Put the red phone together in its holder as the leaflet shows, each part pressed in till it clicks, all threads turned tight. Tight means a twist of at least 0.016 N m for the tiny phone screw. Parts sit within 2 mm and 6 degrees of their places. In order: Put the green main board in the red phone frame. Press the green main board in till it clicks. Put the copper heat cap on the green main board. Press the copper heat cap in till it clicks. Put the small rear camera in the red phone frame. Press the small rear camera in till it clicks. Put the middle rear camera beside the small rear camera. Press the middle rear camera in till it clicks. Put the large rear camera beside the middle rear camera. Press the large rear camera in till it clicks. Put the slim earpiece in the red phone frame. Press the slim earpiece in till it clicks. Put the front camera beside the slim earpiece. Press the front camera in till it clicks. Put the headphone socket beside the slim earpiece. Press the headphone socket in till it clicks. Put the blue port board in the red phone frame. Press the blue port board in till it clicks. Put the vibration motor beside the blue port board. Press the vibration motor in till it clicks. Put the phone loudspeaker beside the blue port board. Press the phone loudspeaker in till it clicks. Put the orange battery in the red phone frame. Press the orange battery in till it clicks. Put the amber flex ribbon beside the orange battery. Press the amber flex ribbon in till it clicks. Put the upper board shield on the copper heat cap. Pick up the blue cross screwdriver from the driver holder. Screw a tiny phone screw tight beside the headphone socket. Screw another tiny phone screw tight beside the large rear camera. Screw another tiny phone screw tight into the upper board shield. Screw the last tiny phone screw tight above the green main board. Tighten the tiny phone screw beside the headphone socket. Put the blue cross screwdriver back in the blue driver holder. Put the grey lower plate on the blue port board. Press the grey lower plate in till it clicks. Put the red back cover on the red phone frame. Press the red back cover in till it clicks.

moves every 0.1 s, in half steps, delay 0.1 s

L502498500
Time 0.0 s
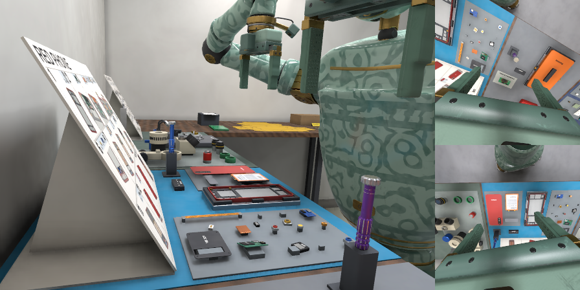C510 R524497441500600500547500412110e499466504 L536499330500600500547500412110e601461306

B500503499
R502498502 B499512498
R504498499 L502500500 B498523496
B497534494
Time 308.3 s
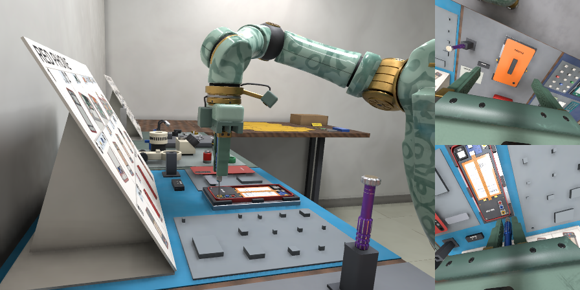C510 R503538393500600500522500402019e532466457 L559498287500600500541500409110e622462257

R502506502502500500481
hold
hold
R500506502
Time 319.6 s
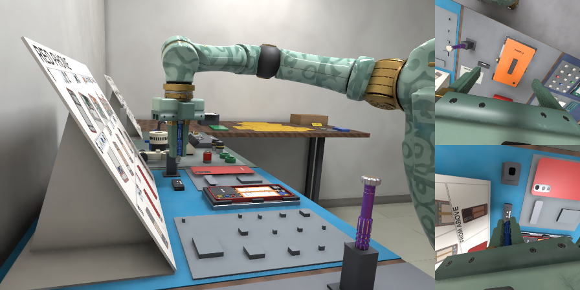C510 R480538424500600500581500558014e534477470 L558498287500600500541500409110e622461257

hold
R502506500
R502512500
R500512502
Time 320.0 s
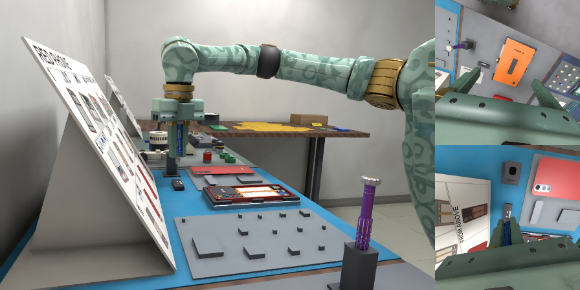C510 R479539423500600500581500558014e534477470 L559498287500600500541500409110e622461257

R500506502
R502504500
hold
R502498500
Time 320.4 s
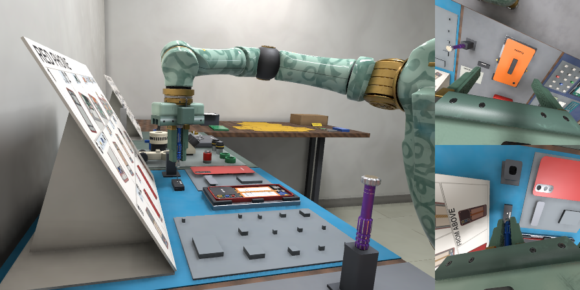C510 R479540424500600500581500558014e534478470 L559498287500600500541500409110e622461257

R500494500
R500486500
R502482500
R502486502
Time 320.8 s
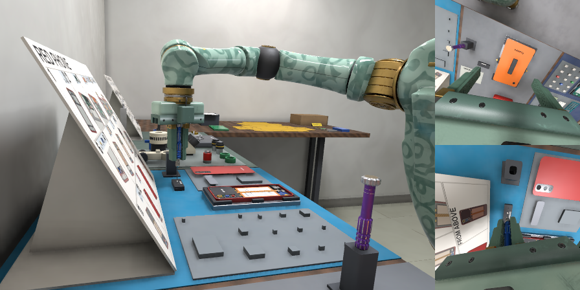C510 R479539423500600500581500558014e534478470 L558499287500600500541500409110e622461257

hold
hold
hold
R509496495500474502500
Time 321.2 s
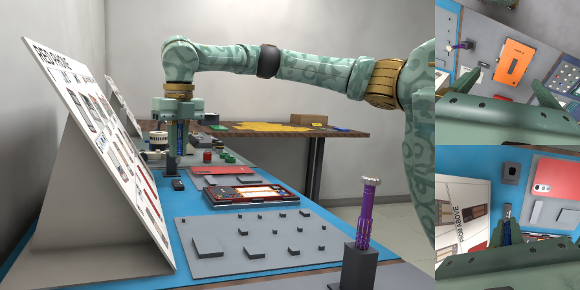C510 R480538424500600500581500558014e534477470 L558499287500600500541500409110e622461257

R516494487500446502500
R524494482500422500500
R527494480500406498500e504482499
R529492477500400500500
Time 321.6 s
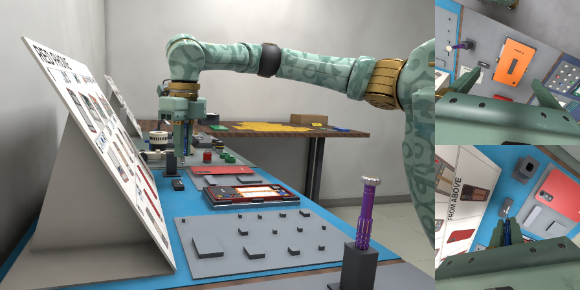C510 R483537421500600501548500588014e535476470 L558499287500600500541500409110e622461257

R531492477500400500500
R531494479500398498500
R529496479500398498500
R529496477498398500500
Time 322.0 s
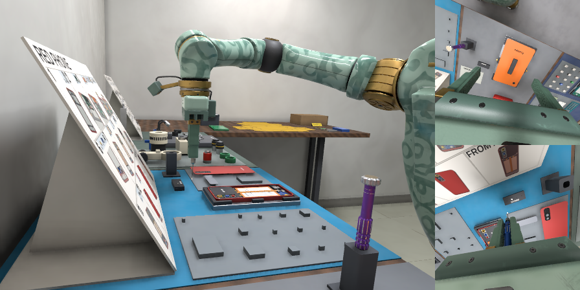C510 R489536416500600501474499597014e535473470 L559498287500600500541500409110e622461257

R529496477498398500500
R529496479500398500500
R529496479500398500500
R529496477500398498500e499484492
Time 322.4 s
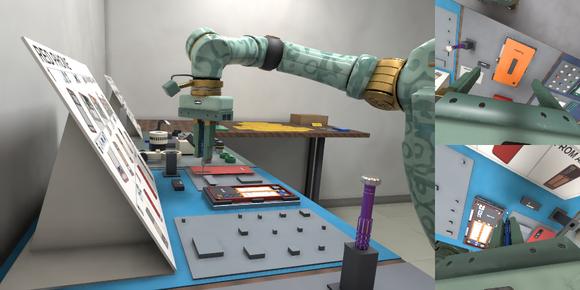C510 R495535411500600500414499551014e535472470 L558499287500600500541500409110e622461257

R529496477500398498500
R529496477498398500500
R529498479498398500500
R529498479500398500500
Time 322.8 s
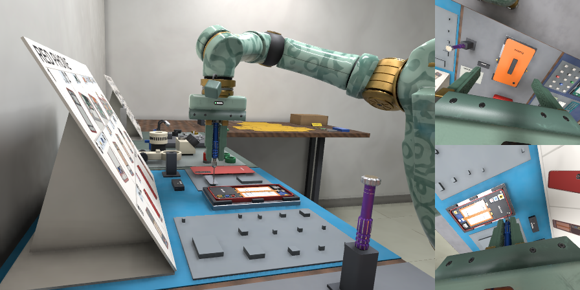C510 R501535406500600500403500477014e535469468 L558499287500600500541500409110e622461257

R529498477500398500500
R529500477500398500500
R529500477500400500500e498488484
R529500477500400498500e497486482
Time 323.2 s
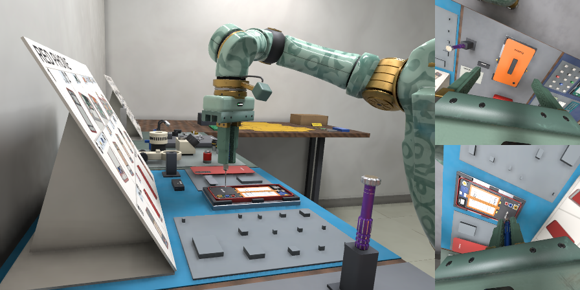C510 R507535401500600500445500416014e535468466 L558499287500600500541500409110e622461257

R527500478500400498500e498488484
R524500482500414500500
R520502487500434500500
R511500492500464500500
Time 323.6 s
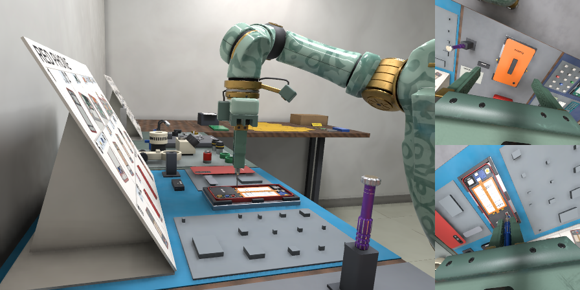C510 R513535396500600500510500401014e534465463 L558499287500600500541500409110e622462257

hold
hold
R500500502500500500500
hold
hold
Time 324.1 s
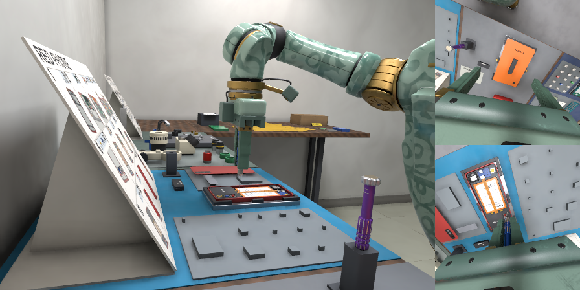C510 R513536395500600500520500402014e534465462 L558499287500600500541500409110e622462257

R502504500
R502508500
R500508500
R500506500
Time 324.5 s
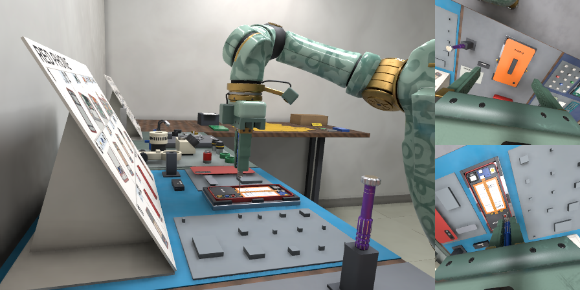C510 R513537395500600500520500402014e534465462 L559499287500600500541500409110e622462257

hold
R502498500
R502498500
R502500500
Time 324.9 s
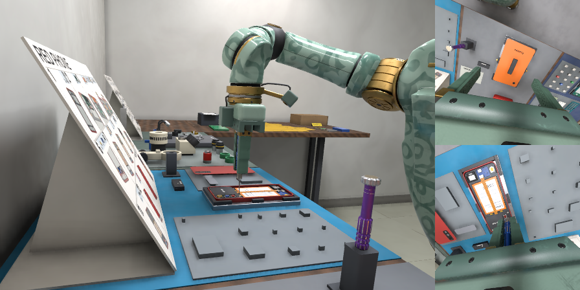C510 R513538395500600500520500402014e534466462 L558499287500600500541500409110e622462257

R502500500
R502498500
R502500502
R500500502
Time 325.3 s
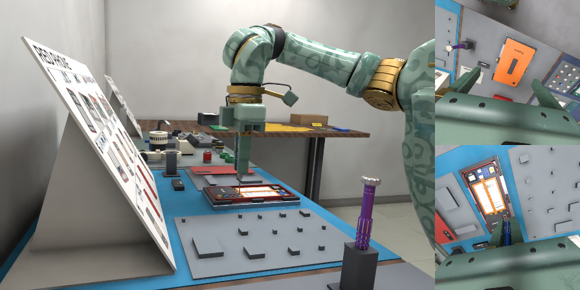C510 R514538395500600500520500402014e534466462 L558499287500600500541500409110e622462257

R498498502
hold
R500500500
hold
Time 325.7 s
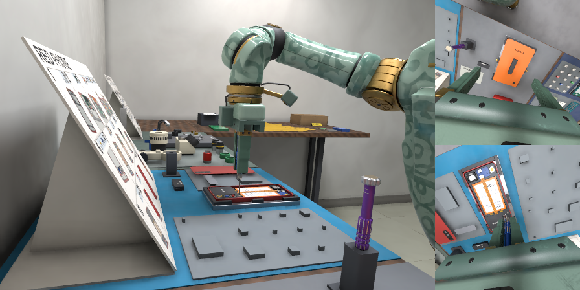C510 R513538395500600500520500402014e534466462 L559499287500600500541500409110e622462257

R504500499
R504498499
R502500500
hold
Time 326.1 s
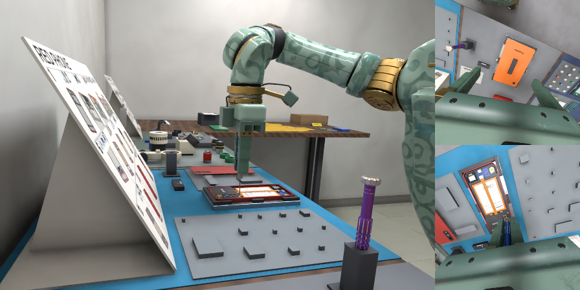C510 R514538395500600500520500402014e534466462 L558499287500600500541500409110e622462257

R500498502
R498496502
R498498500
hold
R502500500
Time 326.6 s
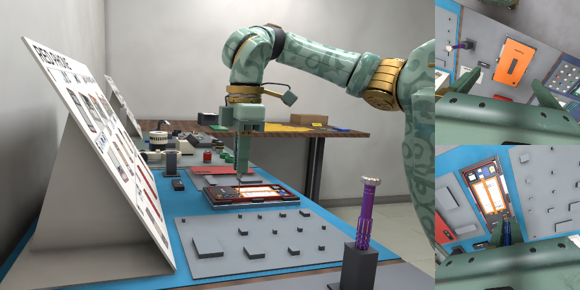C510 R513538395500600500520500402014e534466462 L559499287500600500541500409110e622462257

R504498499
R504498501
R504500501
R502500502
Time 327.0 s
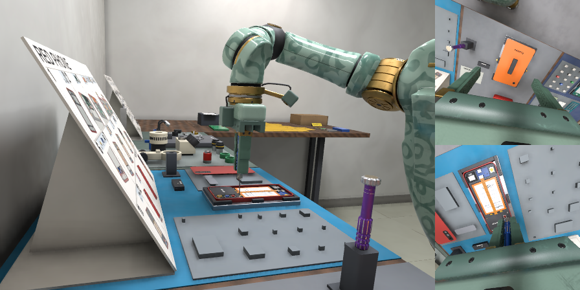C510 R514538395500600500520500402014e534466462 L558499287500600500541500409110e622462257

R498498500
hold
R500500500
hold
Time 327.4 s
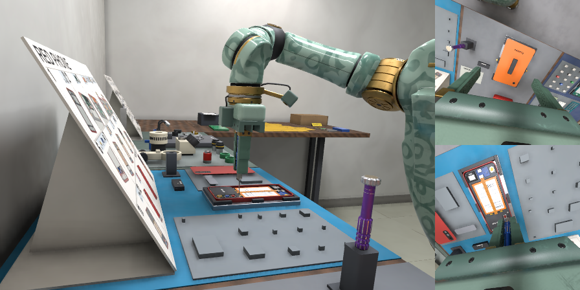C510 R513538395500600500520500402014e534466462 L558499287500600500541500409110e622462257

R502498500
hold
R502500502
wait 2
R500500500
R500502500
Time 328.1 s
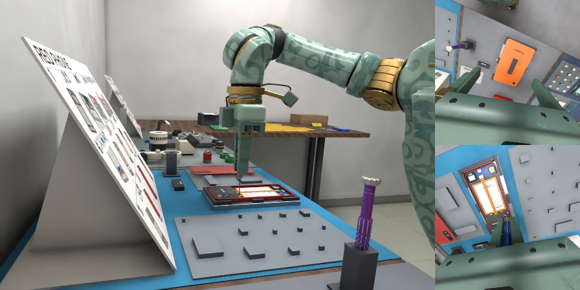C510 R513538395500600500520500402014e534466462 L559499287500600500541500409110e622462257

hold
hold
R502500500
R502498500
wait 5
R502500500
hold
hold
hold
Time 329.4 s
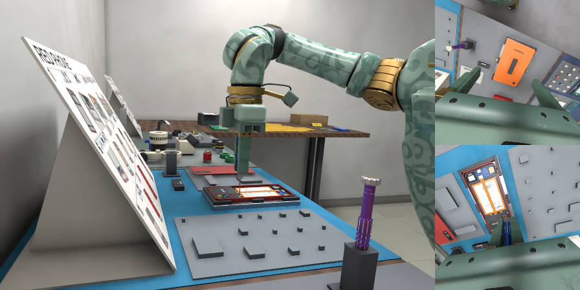C510 R514538395500600500520500402014e534466462 L559499287500600500541500409110e622462257

R502502502
hold
hold
R500500502500546500500
R500498502500592500500
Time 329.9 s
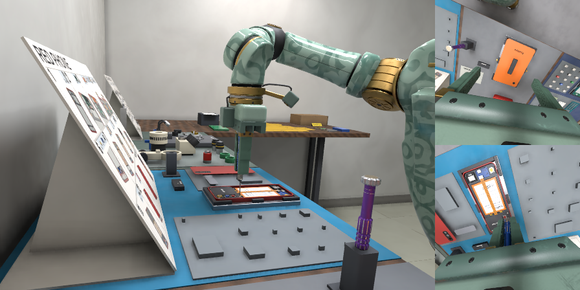C510 R514538395500600500517500401014e534466462 L559499287500600500541500409110e622462257

R500498502500610500500
R500498502500612500500e500504502
R500498502500612500500
R502500500500612500500
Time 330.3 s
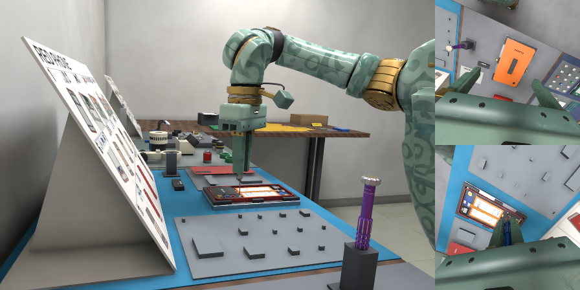C510 R514538395500600500439500421014e533468463 L559499287500600500541500409110e622462257

R502500502500612502500
R502500502500596502500
R502500500500518500500
R500498500500436500500
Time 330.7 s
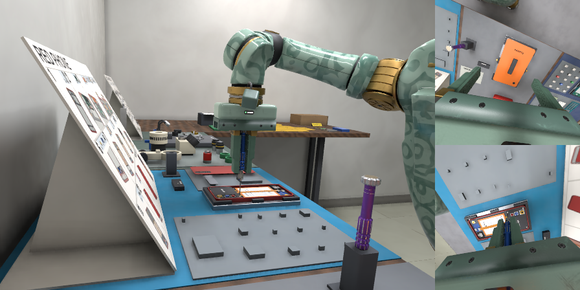C510 R514538396500600500402500479014e533470464 L558499287500600500541500409110e622462257

R500500498498396500500e502486498
R502500498498388500500
R502500500500388500500
R502500500500388498500
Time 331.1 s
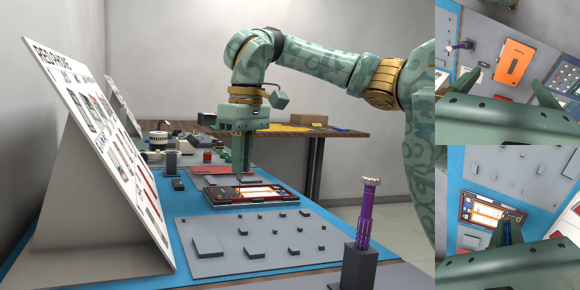C510 R514538395499600500443499418014e534467463 L559498287500600500541500409110e622461257

R502500500500388498500
R502502500500396500500
R502502500500436500500
R502502502500476500500
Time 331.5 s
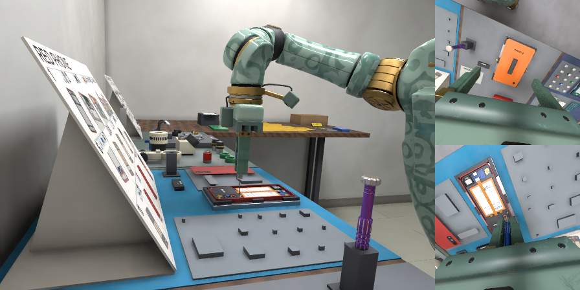C510 R514538395499600499517499401014e534466463 L559499287500600500541500409110e622462257

hold
hold
R502498502502502498500
R500496502
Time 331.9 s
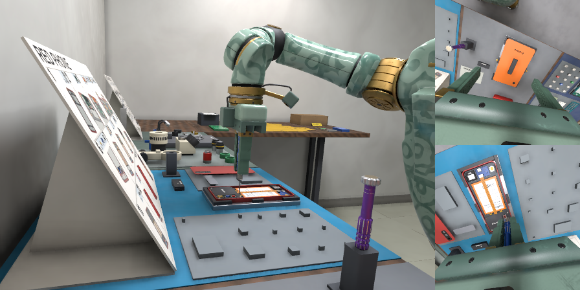C510 R514538395499600499522499402014e534466463 L559499287500600500541500409110e622462257

R502494500
R502494500
hold
hold
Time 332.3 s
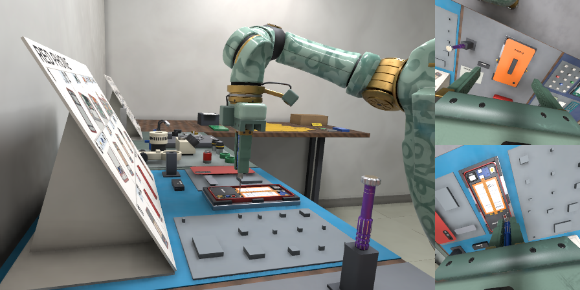C510 R514537395500600500521500402014e534466462 L558499287500600500541500409110e622461257

hold
R502500500
R504502499
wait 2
R500500500
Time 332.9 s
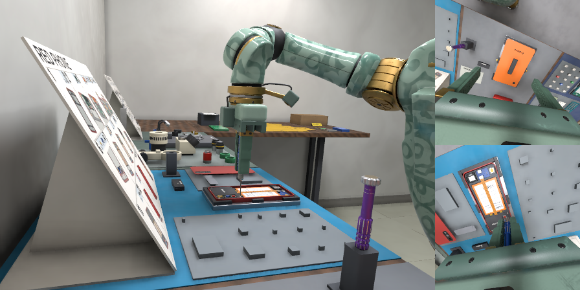C510 R514538395500600500521500402014e534466462 L559499287500600500541500409110e622461257

hold
hold
R502500502
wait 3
R500500500500512500500
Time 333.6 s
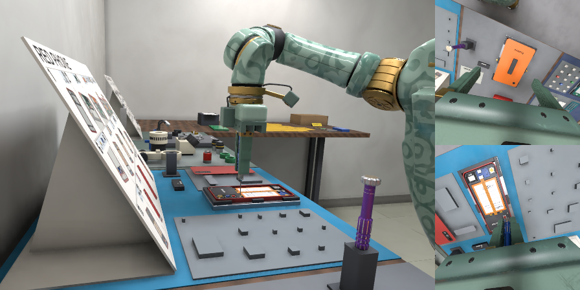C510 R514538395500600500521500402014e534466462 L559499287500600500541500409110e622461257

R500500500500526500500
R500500502500540500500
R500500502500550500500
R500498500500558500500e500500498
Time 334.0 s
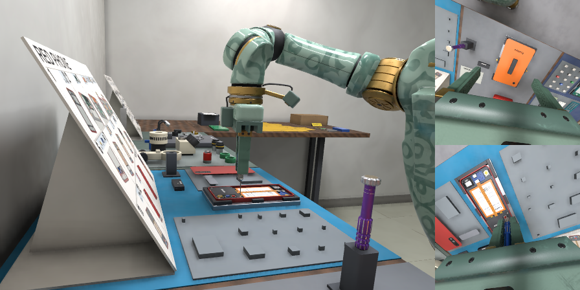C510 R514538395500600500503500400014e534467462 L559499287500600500541500409110e622462257

R500498500500564500500
R502500502500566502500
R502500502500568502500
R500500502500570500500
